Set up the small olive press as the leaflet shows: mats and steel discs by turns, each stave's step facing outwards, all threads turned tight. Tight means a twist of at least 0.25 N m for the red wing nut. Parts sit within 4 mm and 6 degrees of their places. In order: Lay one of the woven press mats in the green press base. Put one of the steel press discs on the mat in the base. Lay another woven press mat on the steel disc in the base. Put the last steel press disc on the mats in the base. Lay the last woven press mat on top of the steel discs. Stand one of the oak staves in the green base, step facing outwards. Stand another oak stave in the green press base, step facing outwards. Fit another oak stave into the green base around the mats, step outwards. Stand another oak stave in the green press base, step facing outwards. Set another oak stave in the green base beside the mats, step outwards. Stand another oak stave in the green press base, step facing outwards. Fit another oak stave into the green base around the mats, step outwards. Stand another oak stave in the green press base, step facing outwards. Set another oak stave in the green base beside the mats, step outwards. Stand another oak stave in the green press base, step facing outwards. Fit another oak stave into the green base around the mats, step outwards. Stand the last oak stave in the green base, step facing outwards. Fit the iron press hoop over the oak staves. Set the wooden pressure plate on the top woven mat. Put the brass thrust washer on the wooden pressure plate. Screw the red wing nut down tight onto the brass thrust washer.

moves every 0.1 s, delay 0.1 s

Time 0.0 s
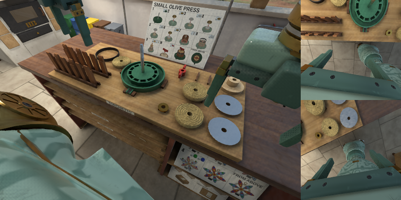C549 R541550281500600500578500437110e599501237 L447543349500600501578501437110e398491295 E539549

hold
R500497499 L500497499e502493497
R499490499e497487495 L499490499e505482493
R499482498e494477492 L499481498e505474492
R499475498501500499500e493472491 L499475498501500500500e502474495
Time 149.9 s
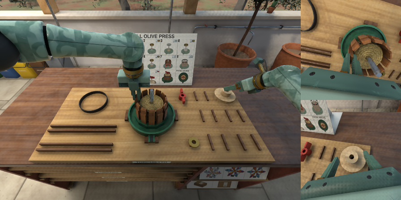C548 R605613375475576559592501539075e620577270 L487600344499600501600501500008e428527307 E500548

hold
hold
hold
L500505499
L500510499
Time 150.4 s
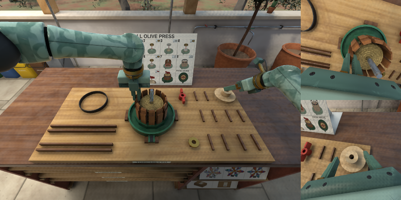C548 R605613375475576559592501539075e620577270 L487601344499600501600501500008e428528307 E500548

L500510500
L500506500500500500512
hold
L500499499
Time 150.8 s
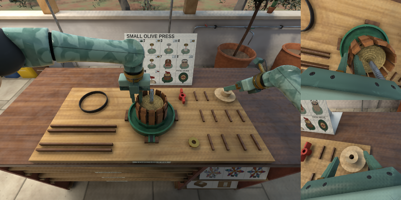C548 R605613375475576559592501539075e620577270 L487605344499600500600501500020e428530308 E500548

L500490499
L499482500
L494480502
L487484504
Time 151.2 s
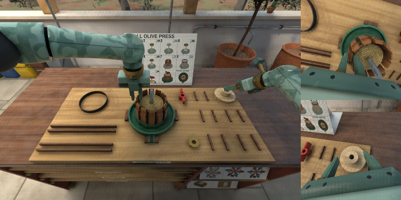C548 R605613375475576559592501539075e620577270 L487600344499600501600501499020e428528307 E500548

L473485509500501500500
L460487514
L449496517500502500500
L444507517500503500510
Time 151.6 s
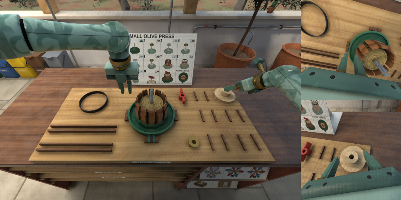C548 R605613375475576559592501539075e620577270 L474594349499600501600501498020e420525305 E500548

L443519516500503500500
L444525515500503500500
L446527515500503500500e477518490
L445526515501504500500
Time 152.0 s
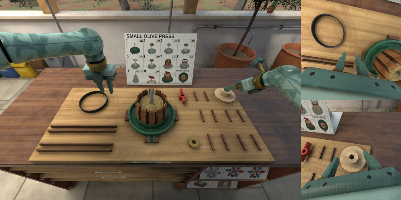C548 R606613375475576559592501539075e620577270 L453601355500600500600500494030e407532301 E500548

L444524516501504500500
L444522517500503500500
L446521517500502501500
L450520516501502501500
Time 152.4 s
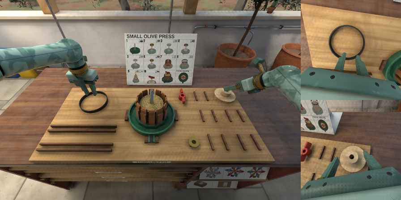C548 R606613375475576559592500539075e620577270 L427613363500600500599500489030e400540298 E500548

L459516513
L468512510
L479508507
L487506504
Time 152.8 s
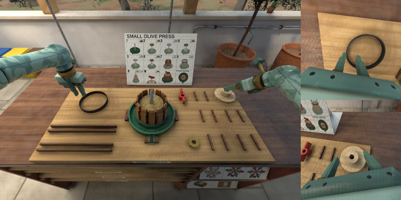C548 R606613375475576559592500539075e620577270 L410620367500600500599500487030e400547297 E500548

L494503502
L498501501
hold
hold
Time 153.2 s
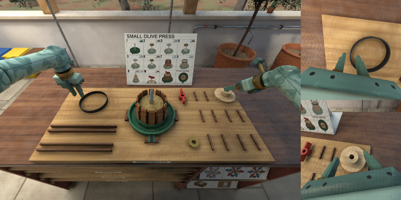C548 R606613375475576559592500539075e620577270 L408621368499600500599501487030e401549298 E500548

hold
L500508499
L500516499501501500500
L500519499
L500516499
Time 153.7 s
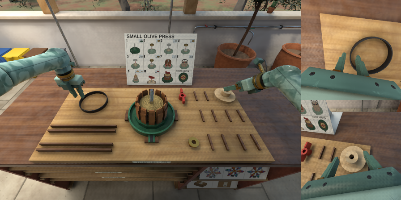C548 R605613375475576559592501539075e620577270 L408624368499600501599501487030e402551298 E500548

L500510500
L500505500500500500470
hold
hold
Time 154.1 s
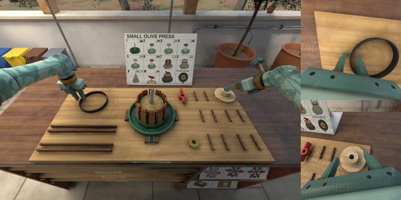C548 R605613375475576559592501539075e620577270 L408629368499600501599501486028e403553298 E500548

hold
hold
L501494499
L504488498e496489501
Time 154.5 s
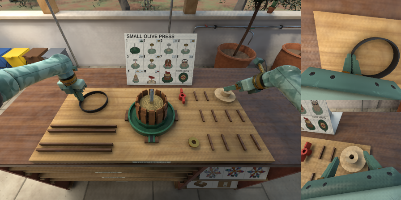C548 R605613375475576559592501539075e620577270 L408630368499600501599501486002e403554298 E500548

L514480496
L525472493
L536465490499502499500
L544460488499504499500
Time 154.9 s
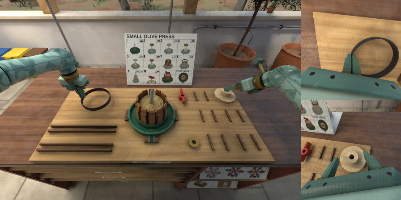C548 R606613375475576559592501539075e620577270 L415621366499600501599502486002e401548298 E500548

L547459488499505500500
L548458488500505500500
L547458489500505499500
L548458489499505499500e515474506
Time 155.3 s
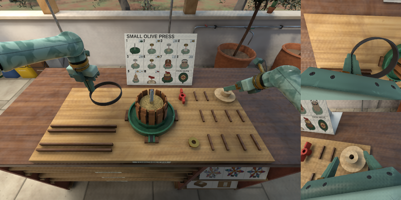C548 R605614375475576559592501539075e620577270 L434604362498600502598502479002e401538298 E500548

L549459489499505499500e520474508
L550460489499505499500e523475508
L552464489500505499500e526477508
L552471488500505500500
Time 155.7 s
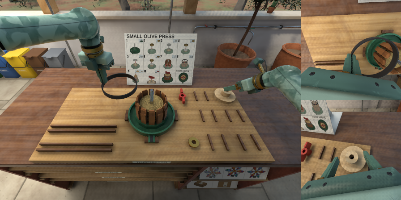C548 R605613375475576559592501539075e620577270 L455587358499600501596502472002e408527301 E500548

L550486487500504500500
L547502487500504499500
L542516488
L535522489
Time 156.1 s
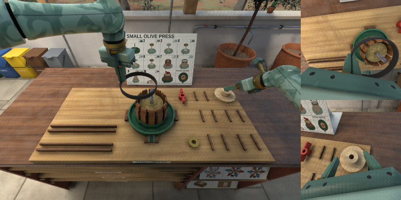C548 R605613375475576559592500539075e620577270 L476584353498600502594502467002e420522304 E500548

L526521492500501499500
L517518494
L509512496
L504509498
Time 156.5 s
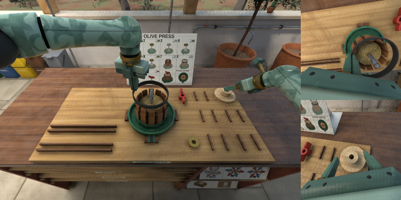C548 R605613375475576559592501539075e620577270 L486593350498600502594502466002e428526307 E500548

L501504499
L500502499
hold
hold
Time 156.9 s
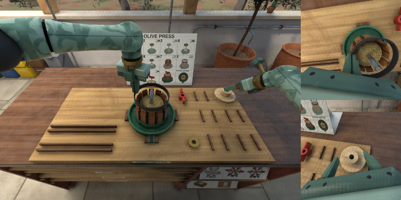C548 R605613375475576559592501539075e620577270 L486595350499600502594502466002e428528308 E500548

hold
L500499499499500498500
L500501498499500497500
L500503498499500497500
L500503499
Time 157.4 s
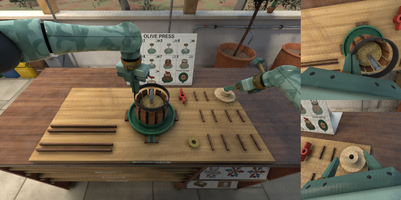C548 R605613375475576559592501539075e620577270 L486596349501600501594499466002e428528307 E500548

L500503499
L500503499
L499503499
L500503499
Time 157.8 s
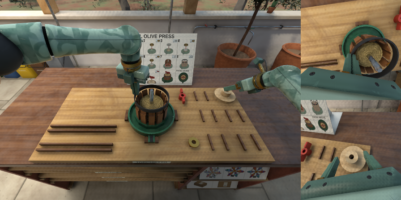C548 R605613375475576559592501539075e620577270 L486598349501600501594499466002e427530308 E500548

L500502499
hold
hold
R498507501
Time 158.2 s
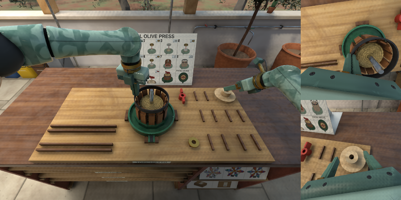C548 R605613375475576559592501539075e620577270 L486599349501600501594499466002e427531308 E500548

R497515503499500500500
R497521505
R498521505 L500499500
R498518504
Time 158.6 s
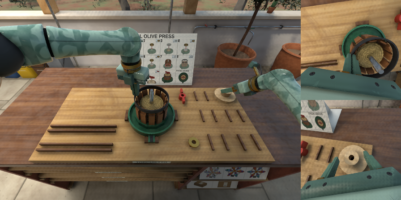C548 R604620377474577558592501539075e618579272 L486599349502600501594499466002e427531308 E500548

R498514503
R499509502
R500505500500501500460 L500500499500500500512
R500501499500501500460
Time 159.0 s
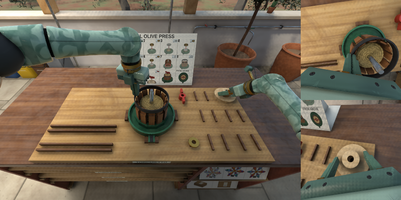C548 R604626378475577559592501539074e615581273 L486599349501600501594499466002e427531308 E500548

R500499499500500500460 L500499499
R500499500500500500490
R500498500500500500490 L500498500
R498494499500500500490 L500493499
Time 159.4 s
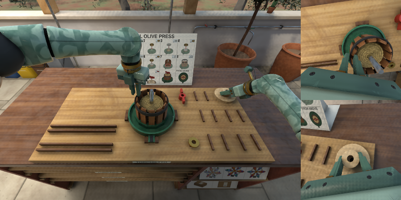C548 R604626378475577559592501538044e614581273 L486599349501600501594499466014e427531308 E500548

R495488498 L498487499
R484483494 L491487495
R470479490 L483490491
R457475486500498500500 L469491485
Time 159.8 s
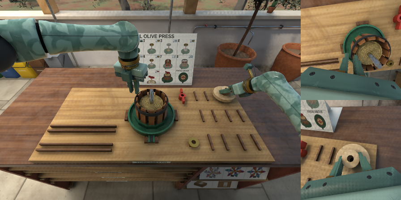C548 R599621377475577559593501538044e615581272 L484595348502600501594499466014e425528307 E500548

R450470484 L458490480500500501540
R445468482501497500500 L453490478500500501540
R445468481501497500500 L453491477500500501540
R445469481500497501500 L450491477500500501540
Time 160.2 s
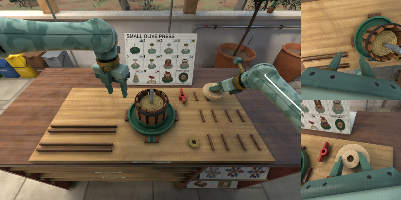C548 R579609370474577559591500541044e618580270 L467591340501600501594500466063e410525301 E500548

R446469482500497501500 L448491478500500501540
R446469482500497500500 L451493479499500501518
R446467481500497500500 L458494481
R447466481500497501500 L471497486
